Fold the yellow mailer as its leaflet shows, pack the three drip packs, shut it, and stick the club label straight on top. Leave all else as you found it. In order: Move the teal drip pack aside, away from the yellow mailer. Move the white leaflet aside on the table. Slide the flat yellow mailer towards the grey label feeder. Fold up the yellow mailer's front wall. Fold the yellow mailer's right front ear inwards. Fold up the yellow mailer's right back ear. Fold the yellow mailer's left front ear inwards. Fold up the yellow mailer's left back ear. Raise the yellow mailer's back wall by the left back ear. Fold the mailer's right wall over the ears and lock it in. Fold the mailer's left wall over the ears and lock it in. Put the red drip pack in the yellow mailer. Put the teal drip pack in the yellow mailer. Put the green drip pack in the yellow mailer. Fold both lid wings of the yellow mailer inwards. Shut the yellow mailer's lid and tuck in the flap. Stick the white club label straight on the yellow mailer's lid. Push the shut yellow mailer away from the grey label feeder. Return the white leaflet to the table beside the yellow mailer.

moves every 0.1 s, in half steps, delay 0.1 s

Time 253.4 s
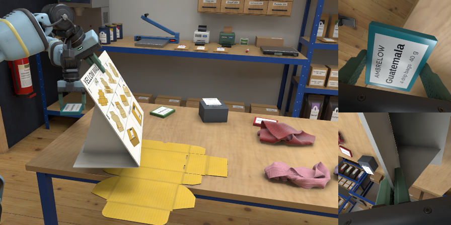C522 R451560485545581536413550496003e370541418 L402621555501599483600500508084e351555621

B502541472
B502541472
B502541472
B503541472
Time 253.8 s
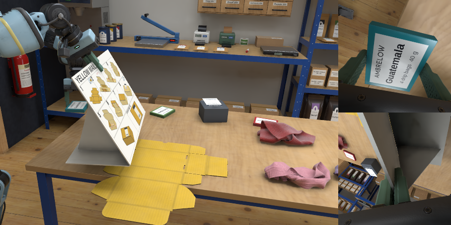C522 R448560489548581532413550503003e363541428 L405621563500599483600500500084e360555633

B503541472
B503540472
B502540472
B502540473
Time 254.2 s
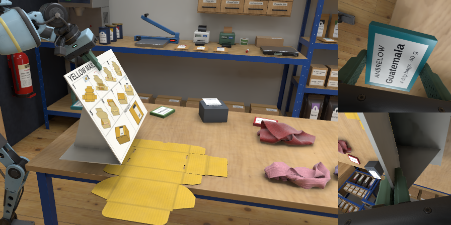C522 R446561492551582528414550511003e356541440 L410622570499599483600500491084e371555644

B502539473
B503540473
B502539474
B502538474
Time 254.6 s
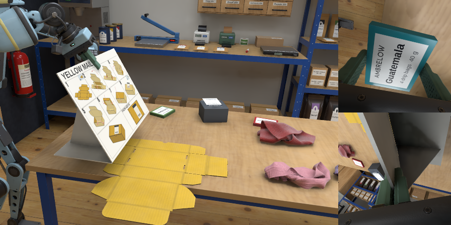C522 R445561496553582524415550517003e350541451 L415622577497599483599500483084e382555654

B502537474
B502536475
B502536476
B502535477
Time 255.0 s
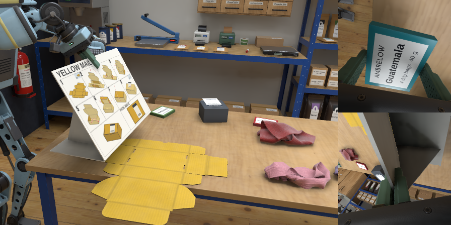C522 R443560500554582520417550524003e346541462 L419622582496599483597500475084e393555662

B502534477
B502533477
B502532478
B502530479
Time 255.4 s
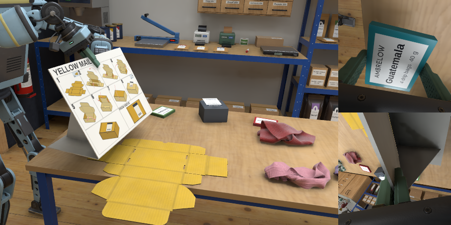C522 R443560503556582516418550529003e343541470 L424622587495599484595500470084e401555667

B502529480
B501529480
B501527481
B501526483
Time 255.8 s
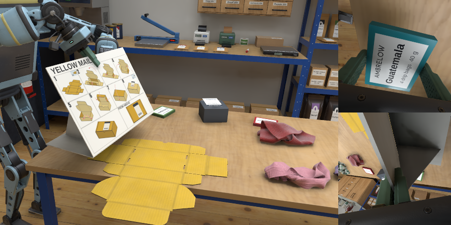C522 R442561506556582513420550534003e340541482 L429622591494599484593500463084e412555673

B501524484
B501523484
B501521485
B501519487
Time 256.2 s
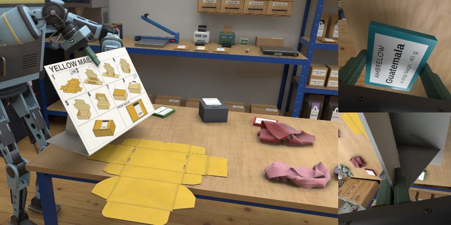C522 R442561509557582510422550538003e339541489 L433622594493599484591500459084e420555677

B501518488
B501517489
B501515490
B501513491
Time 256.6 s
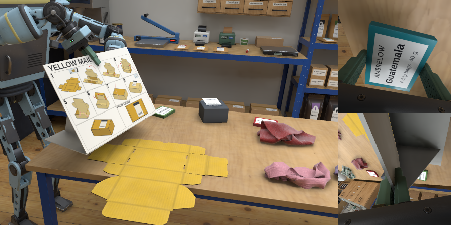C522 R442560511557582508424550541003e338541494 L436622596492599485590500456084e426555680

B500511492
B500510493
B500508494
B501506496
